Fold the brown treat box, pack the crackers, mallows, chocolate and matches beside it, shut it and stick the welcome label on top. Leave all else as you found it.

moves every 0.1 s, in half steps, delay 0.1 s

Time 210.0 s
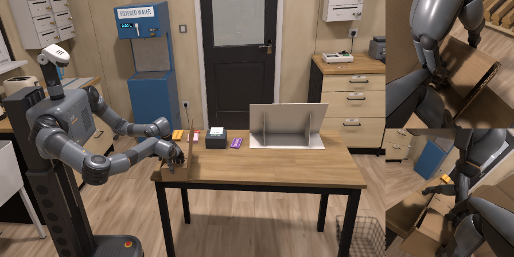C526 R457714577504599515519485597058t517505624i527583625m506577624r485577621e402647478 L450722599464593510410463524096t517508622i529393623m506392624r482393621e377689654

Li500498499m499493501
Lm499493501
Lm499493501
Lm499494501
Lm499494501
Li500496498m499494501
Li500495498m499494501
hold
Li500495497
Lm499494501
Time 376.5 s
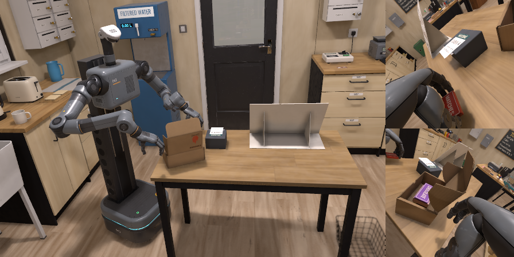C526 R431696589499599511599500510068t517504624i527589625m506589625r484589621e320655594 L483717696500600500404500526050t516486623i527420625m506419624r485425621e430684787

L466452409500538500500
L465454408500538500500
L465458411500538500500
L468464411499538502500
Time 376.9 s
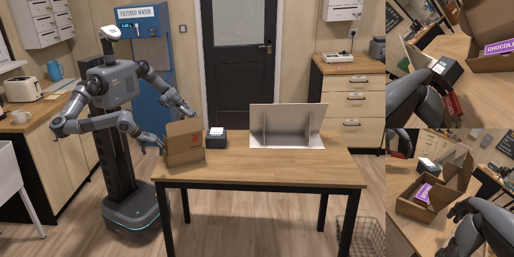C526 R431696589499599511599500510068t517504624i527589625m506589625r484589621e320655594 L477707679500600500412500548050t516486623i527420625m506419624r485425621e440684775

L472472412499538502500
L476480413499536502500
L479488412500536500500
L481496414500538500500e527480439
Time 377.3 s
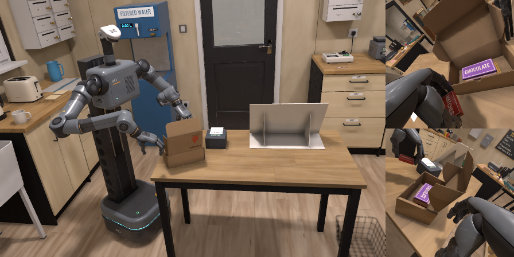C526 R431696589499599511599500510068t517504624i527589625m506589625r484589621e320655594 L470699657500600501432499573050t516486623i527420625m506419624r485425621e448682760

L484502413497538500500t502487499e525478442
L485506415497536500500
L486506423497534500500
L490504437497528500500
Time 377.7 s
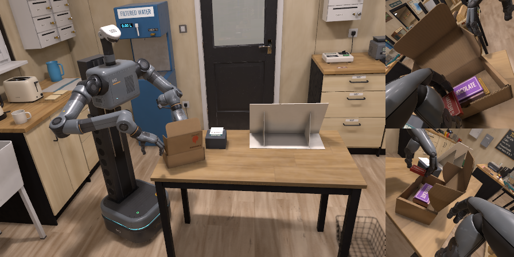C526 R431696589499599511599500510068t517504624i527589625m506589625r484589621e320655594 L466699638500600501456499590050t516486623i527421625m506420624r485425621e453678745

L493504458500518500500
L497502482
hold
L502500501497500500500
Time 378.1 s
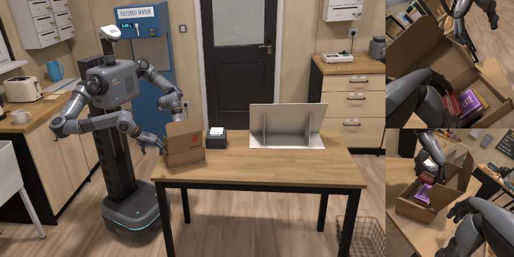C526 R431696589499599511599500510068t517504624i527589625m506589625r484589621e320655594 L464700628500600501469499595050t516486623i527421625m506420624r485425621e454675738

hold
hold
L505520491
L510540482
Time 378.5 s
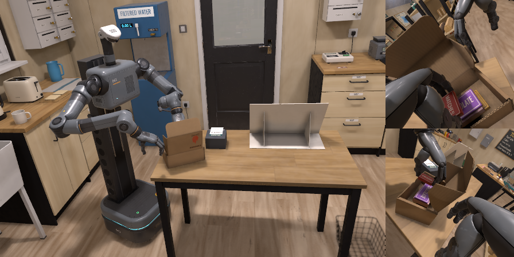C526 R431696589499599511599500510068t517504624i527589625m506589625r484589621e320655594 L465700628500600500469500595050t516486623i527421625m506420624r485425621e454675738

L509554479
L506560484
L502546494
L500526500
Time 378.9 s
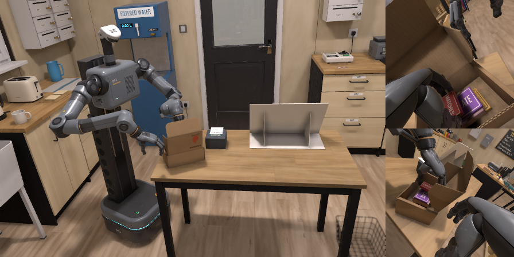C526 R431696589499599511599500510068t517504624i527589625m506589625r484589621e320655594 L467711624500600500469500595050t516486623i527421625m506420624r485425621e452677736

L499512502
L500504500
hold
hold
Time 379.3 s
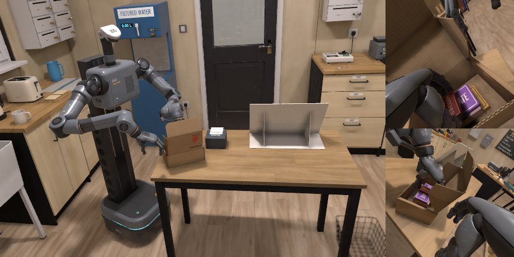C526 R431696589499599511599500510068t517504624i527589625m506589625r484589621e320655594 L466714624500600500469500595050t516486623i527421625m506420624r485425621e451678736

Rt500505500i499494500m500494500r500495500 Lt501493500i500504500m500502500
Rt500511500i499489500m500489500r501489500 Lt500499500i500499500m500499500
Rt500511500i499488500m500488500r501488500 Lt500501500r500499500
Rt500511500i499488500m500488500r501488500 Lt500501500i500498500m500498500r500498500
Rt500510500i499488500m500488500r501488500 L500500500t500502500i500498500m500498500r500497500
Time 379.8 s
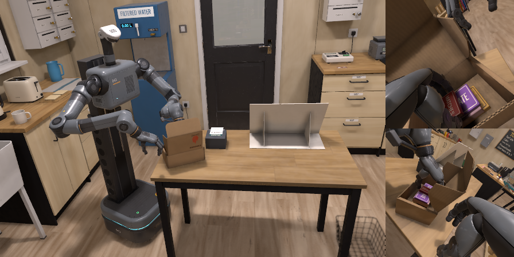C526 R431696589499599511599500510048t517514624i526578625m506578625r485578621e320655594 L467714624500600500469500595053t516488623i527419625m506418624r485424621e451678736

Rt500509500i500495500m500495500r500495500 Lt500503500i500497500m500497500r500496500
Rt500508500i500495500m500495500r501494500 L500498500500502500500t500504500i500496500m500496500r499491500
Rt500501500 Lt501503500m500498500
Rt500504499i499494499m500496499
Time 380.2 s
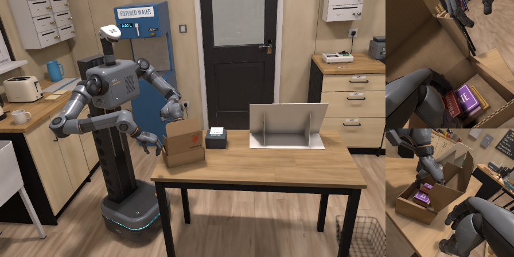C526 R431696589499599511599500510031t517523624i526570625m506570625r485570621e320655594 L467715624500600500470500595058t516491624i527416625m506416624r484420621e451678736

Rt500500499i500499500m500499500
Rt500505499i500498500m500499500
Rt500501500i500501500 L500498500
Rt500502500i500499500 L498476506
Rt500500501i500501500 L492438516500498500500
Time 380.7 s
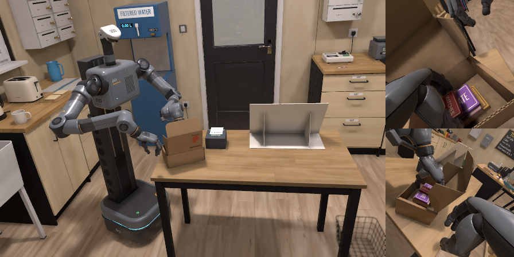C526 R431696589499599511599500510023t517527623i525566625m506567625r486567621e320655594 L467714624500600500470500595061t517492624i527414625m506415624r484414621e451677736

L486418533498498499500
L480418549496500499500
L478420545491500498500
L479412522481500495500
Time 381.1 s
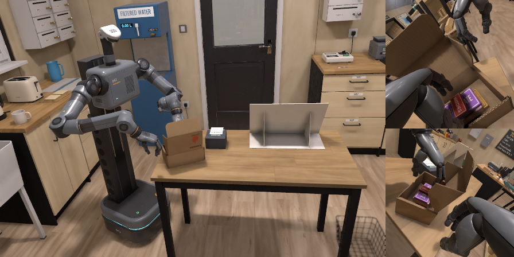C526 R431696589499599511599500510024t517527624i525567625m506567625r486567621e320655594 L464701629501600499469501595061t517492624i527414625m506415624r484414621e454676741

L482408500474500491500
L483408489469500490500
L484408484469500490500e504496498
L484408482471500491500
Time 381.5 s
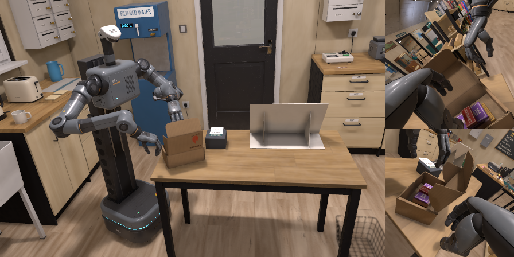C526 R431696589499599511599500510024t517527624i525567625m506567625r486567621e320655594 L460679631507598480470521593061t517492624i527414625m506415624r484414621e454677745

L493412468477500494500
L504424449485500496500
R503502500 L515442429497500500500
R509504502 L522456417506500502500
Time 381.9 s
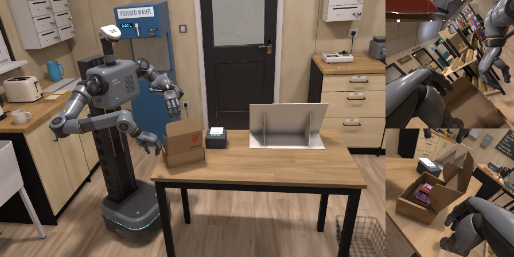C526 R431696589499599511599500510024t517527624i525567625m506567625r486567621e320655594 L458662625512593464471538588061t517492624i527414625m506415624r484414621e456673738

R515504504 L524480424507500501500
R515502507 L519512446504500501500
R510502506500498500500 L512526471
L503516490500500500500
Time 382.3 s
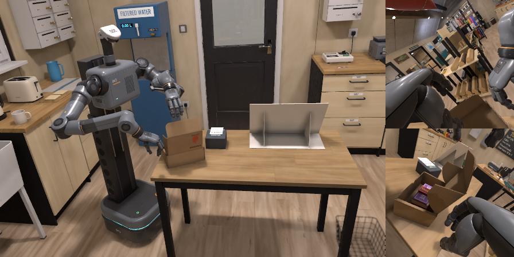C526 R433697590499599511599500510024t517527624i525567625m506567625r486567621e322656594 L463656608511594468471534589061t517492624i527414625m506415624r484414621e458664723

L500506500
hold
hold
L501510498t500493500i499505500m500505500r500505500
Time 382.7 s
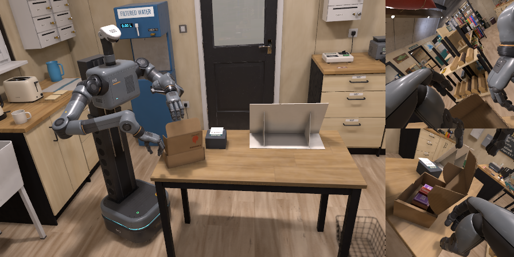C526 R434697590498599511599500511024t517527624i525567625m506567625r486567621e323656594 L464658606511594468471534589061t517492624i527414625m506415624r484414621e457665723

L502520494t500488500i499511500m500511500r501511500
L502528491t500487500i499512500m500512500r501511500
L503530490t500489500i499512500m500512500r501512499
L502526491t500490500i499512500m500512500r501512499
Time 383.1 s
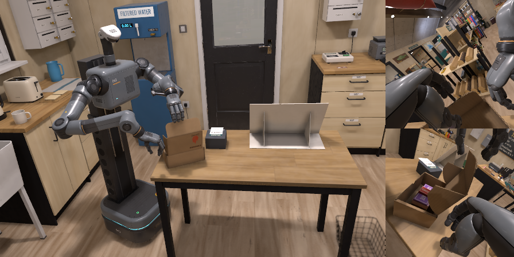C526 R434697590499599511599500511024t517527624i525567625m506567625r486567621e323656594 L464662605511594468471534589042t517483624i526423625m506424624r485423621e456666723

L501518493t500491500i499505500m500505500r501506500
L503510497t500497500i499506500m500505500r500505500
Lt500497500m500503500r500503500
Lt500499499i500503499m500501500
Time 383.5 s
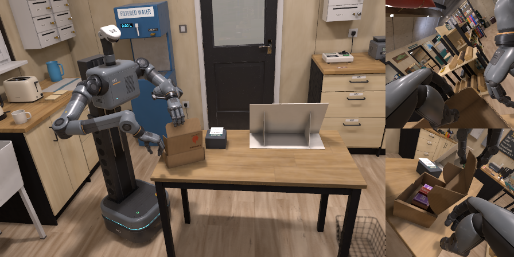C526 R434697590499599511599500511024t517527624i525567625m506567625r486567621e323656594 L465666604511594468471534589024t517473624i525433625m506433624r486433621e455667723

Lt500493498i500505498m500502499
Lt500496500i500503500m500503500r500503500
Li500503501m500504501r500504500
Lt500499501m500504501r500505500
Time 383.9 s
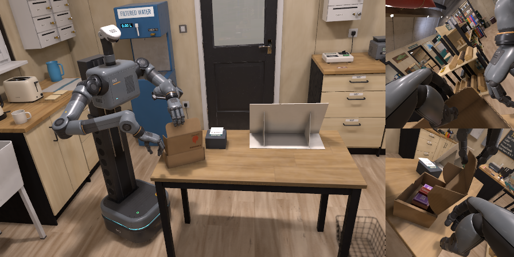C526 R434697590499599511599500511024t517527624i525567625m506567625r486567621e323656594 L465666604511594468471534589014t517468623i525438624m506436624r486436621e455667723

Lt500497500i500505500m500505500r500505500
Lt500496500i499506500m500506500r500505500
Lt500496500i499506500m500506500r500505500
Lt500496500i499506500m500506500r500505500
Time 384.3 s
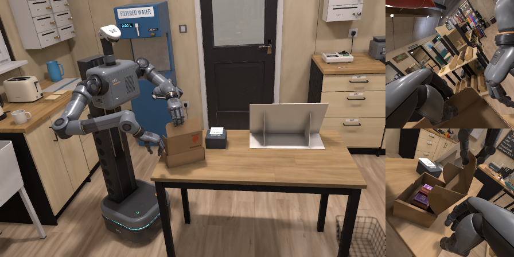C526 R434697590499599511599500511024t517527624i525567625m506567625r486567621e323656594 L465666604511594468471534589009t517467623i525441625m506441625r486441621e455667723

Lt500496500m500505499r500505500
L498500506497500500500t500496500i500502499m500502499
L490504528485500496500t501495498i500504498m500502499r501506500
L485510552474500491500t501488496i499507497m500503498r500502499
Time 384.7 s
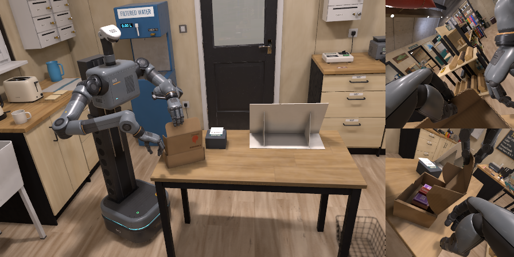C526 R434697590499599511599500511024t517527624i525567625m506567625r486567621e323656594 L465666604511594467471535589000t517464624i524447625m506447625r487447621e455668723

L480518567469500490500t502483493i499510496m500505497r500503499
R503498505 L479526569466500490500r500504498
R524500509 L480534564466500490500m500505498r500503499
R548502514 L483540558468500492500
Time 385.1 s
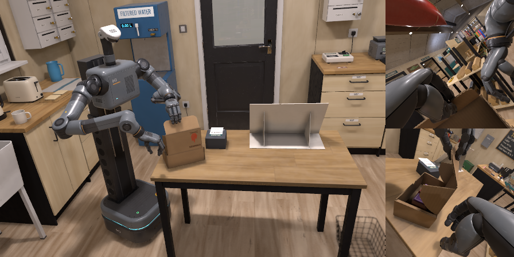C526 R434697590499599511599500511024t517527624i525567625m506567625r486567621e323656594 L461668614517585450474553581000t517462623i524448624m506447624r487448621e448681742

R566502521 L488540539468500492500
R573500525 L495536519466500490500
R567500522 L499536507466500490500
R552502515 L499538504471500491500
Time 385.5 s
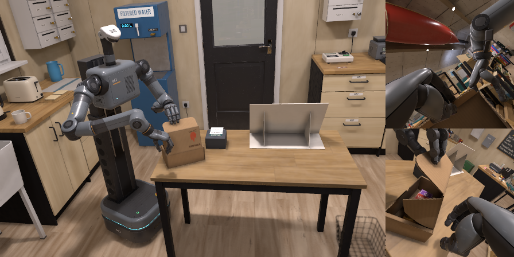C526 R445697594498599511599500511024t517527624i525567625m506567625r486567621e335660593 L458674624523568430479573565000t517463623i524448624m506447624r487448621e430693756

R528502507 L502530501483498496500
hold
R501500498
L503512497
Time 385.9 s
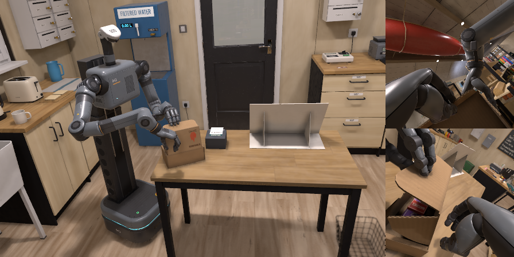C526 R454697597498599511599501511024t517527624i525567625m506567625r486567621e342661594 L458678626527552419484585550000t517463623i524448624m506447624r487449621e415698756

hold
hold
R500502497
R501502496
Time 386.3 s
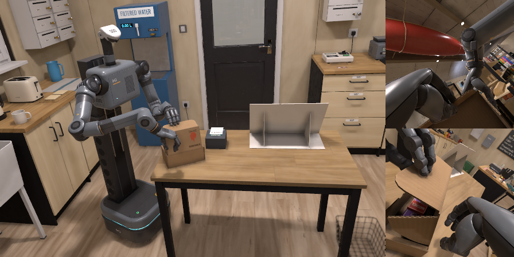C526 R454697597499599511599500511024t517527624i525567625m506567625r486567621e342661594 L458678626527552419484585550000t517463623i524448624m506447624r487449621e415698756

hold
hold
hold
R524498515 L504524495490500497500
R545496530 L504538495475500492500
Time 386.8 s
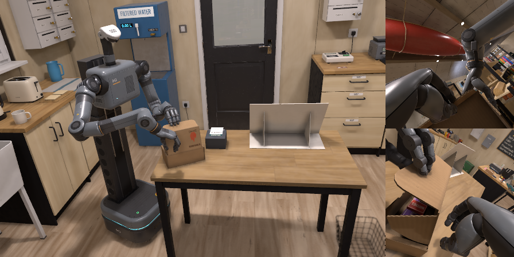C526 R454697597499599511599500511024t517527624i525567625m506567625r486567621e342661594 L458678626527552419484585550000t517463623i524448624m506447624r487449621e415698756

R541498529 L504546493471500491500
R525502521500502500500 L506550490472500493500
R510504513 L507550485472500493500
R504504508 L508550484474500494500e490496463
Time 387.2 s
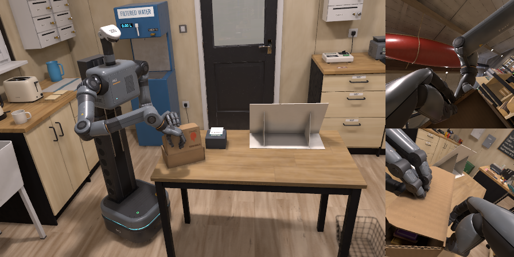C526 R461696603498599510599500511024t517527624i525567625m506567625r486567621e350662595 L458683625529530409492595529001t517464623i524447625m506446625r487448621e398700749

L507540485486498498500e504498480
Lt503482493m500507498r500504498e505500494
L505522494
Rt502499500
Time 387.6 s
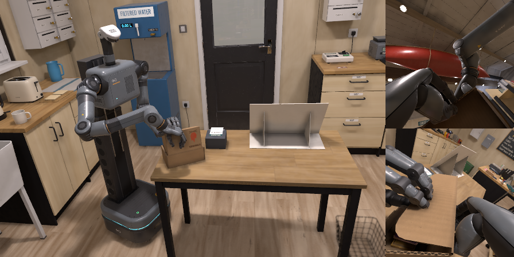C526 R462696604499599510599500510024t516527624i525567624m506567625r486567621e350663595 L458686623531513406496599513003t517465624i524446625m506444625r487447622e396699743

L504522495t502485496i499508498m500505499r500503499
R501504506498500499500 L500528503512500505500t501495499i500503500m500502500r500501500
R501504508494500501500 L494536510515500507500t500501500i500500499m500500499r500499500e503502531
R498506512490500499500 L494536513519500508500t500500499i500500499m500500499e503502537
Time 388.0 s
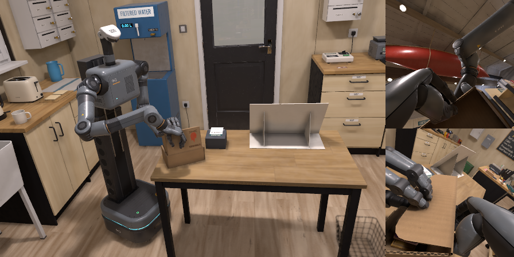C526 R462697604500600509599499510024t516526624i525566624m506567625r486567621e349663595 L458688624531515406496599515006t517466624i524445626m506443626r487446622e396700744

R497506513486498498500t502500499 L494532513522502508500t500499499i500499499m500501498r500499499e499502533
R495508512490500499500 L494530516524502509500t500498499i500500499m500501499r500499499e497502534
R495512512494500501500 L493532518526500509500t500500499i500496499m500499499r500496500e502500538
R497514513497500500500t502501500 L492534519529500509500t501505498i501488499m500494498r499490499
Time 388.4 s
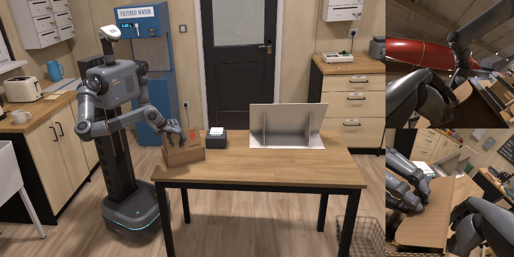C526 R461697607500600501599500510025t516526623i525567625m506567625r486567621e349663596 L456693628530528409491596527018t516473625i525440626m506436626r487445621e396700752

R498514512t501501500i500499500m500499500 L493530520529500509500t501507499i501486498m500491498r499486500
R497514510t501505499i500497499m500498499 L496520515518500507500t500505500i501491500m500492498
Rt501506499i500496499 Li500497500m500495499
hold
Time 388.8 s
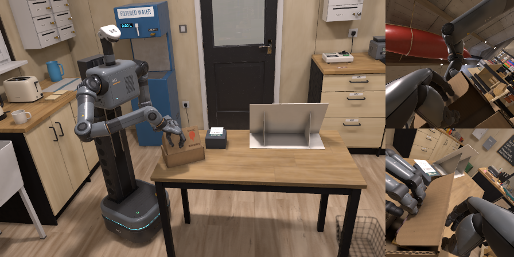C526 R461699608501600500599500510022t517528623i525566624m506566624r486567621e348664596 L455699633528545415486589543032t517477623i526428624m506429624r486432621e397700760

Lt500499500i500501500m500502501
Rt500500501 Li500502500
Rt499494502i500502501m500502501 Lm500503501
Li500502500
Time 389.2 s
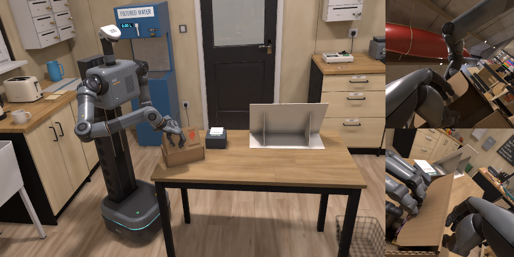C526 R461699608501600500599499510016t518533622i525565624m506565624r486567621e348664596 L455700632528545415486589543033t517477624i526428625m506428624r485430621e397700760

R496504507i500503501 L500500503i500503500
R494506513 L499502507504500501500
R494512516t500498500 L497512516515500504500
R496516515 L495522522523502506500
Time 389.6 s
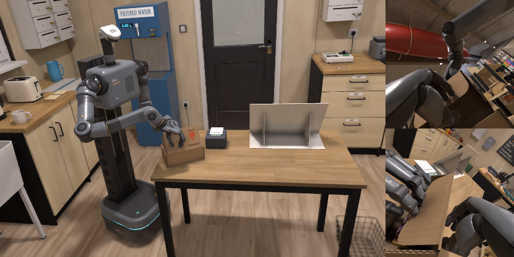C526 R460699609501600500599499510023t516528623i525566625m506567625r486567621e347665596 L454700633528547416485589544031t517476624i526429625m506430625r485430621e397699761

R497520513t501498500i500502500 L495526522526502509500i500502499
R498520509 L497524516525500508500i500502499
R498514506i500501500 L499514507517500504500
Li500499500
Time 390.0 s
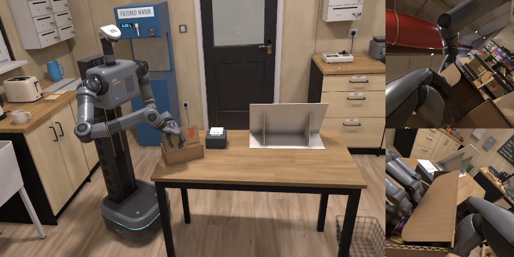C526 R459702611500600500599500510025t516526623i525568625m506567625r486567621e347666597 L453704638524560424482580558029t517476624i526431624m506430625r485430621e403698768

R499506504 Lt500504501i500498501
Ri500500501 Lt500505501
R500506503i500499501 Lt500506501
R502500494t502499501 L499494502t500507501
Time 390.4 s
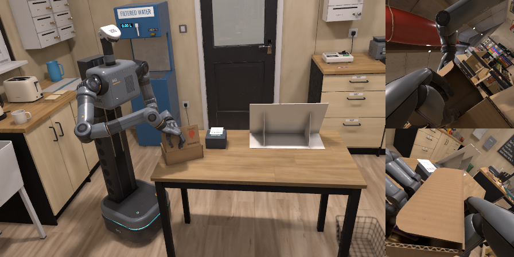C526 R459702611500600500599500510025t516526623i525568625m506567625r486567621e347666597 L453705639524565427481576562026t517473623i526430625m506430625r485430621e405698769

R505492488502500501500i500499500 L497486510
R504474493503502500500t501500501 L492478532t500506501
R499458504506502499500t500501500i500500499 L486468551497500500500
R495450512506502499500t499501499 L487450547491500498500t500499500
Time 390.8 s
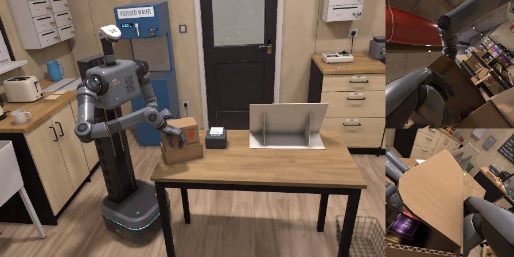C526 R460701610500600501599500510026t518525624i525567625m506567625r486567621e348665596 L453703640524565428481576562032t517478624i526430625m506430625r485430621e405697773

R494452513504502501500t499501499 L492432532484502494500t500497499
R495462509506502502500 L500424513480504493500
R501470506 L504422498478504495500
R500484503503500500500 L506432490483502496500t500499500
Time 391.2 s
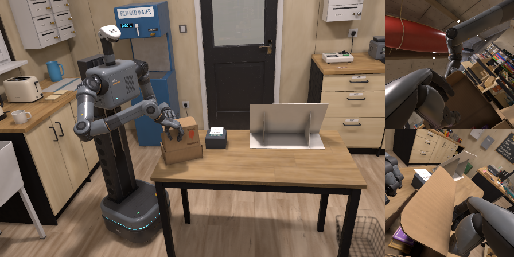C526 R459690612500600506600500508025t517526623i525567625m506567625r486567621e348662595 L450689649524556421484583554031t517478624i526430625m506430625r485430621e403695780

L505448488487500497500
R499500502 L501472493
L500490497497500497500
hold
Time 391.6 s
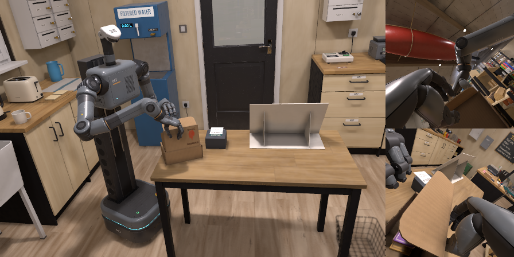C526 R459688613500600507600500508025t517526623i525567625m506567625r486567621e349662595 L451677646525548416486588546030t517477624i526430625m506430625r485430621e404696777

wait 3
R499500502t500500501
hold
R499498502
hold
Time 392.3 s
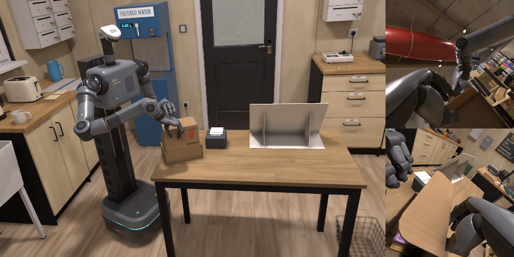C526 R459688613500600507600500508025t517526624i525567625m506567625r486567621e349662595 L451677646525547415487588545030t517477624i526430625m506430625r485430621e404696777

hold
hold
Rt500500499 L508492475500502500500
L514486452
L517498439500502500500
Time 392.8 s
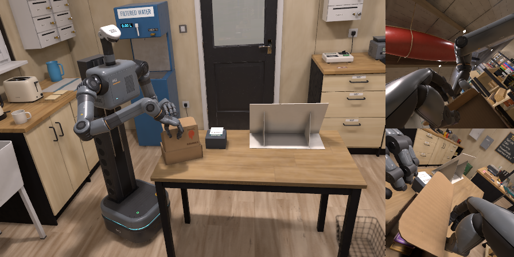C526 R459688613500600507600500508024t517527624i525567625m506567625r486567621e349662595 L453676643525547415488588545030t517477624i526430625m506430625r485430621e406696775

R500502500 L516518440
R497502503500502500500 L508534468496500499500
R495500506500504500500 L500542500493500499500
R494500510 L496546517491500498500
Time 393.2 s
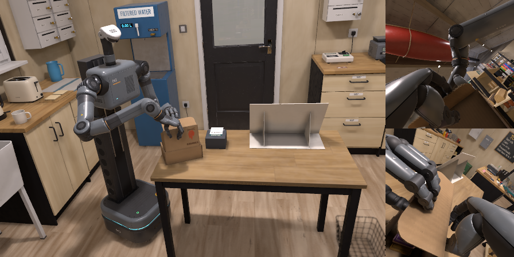C526 R459688613500600507600500508024t517527623i525567625m506567625r486567621e348662595 L455680633524546414488589544030t517477624i526430625m506430625r485430621e409698764

R493502515 L495548519491500498500
R495506519497500500500 L496548517
R495506522494500501500 L497546513
R495510525494500501500 L497540513503500500500
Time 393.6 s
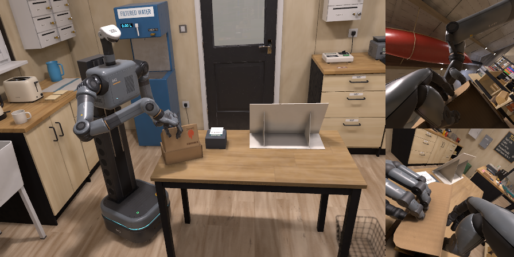C526 R457689617500600505600500506024t516527623i525567625m506567625r486567621e347663595 L454690637524541412489591539031t517477624i526429625m506429625r485430621e402699766

R495512525494500501500 L497536516504500501500
R494514523494500501500 L496532517509500502500m500502500
R494514523494500501500e497502500 L496528517512500505500m500503499
R496514517 L497516510
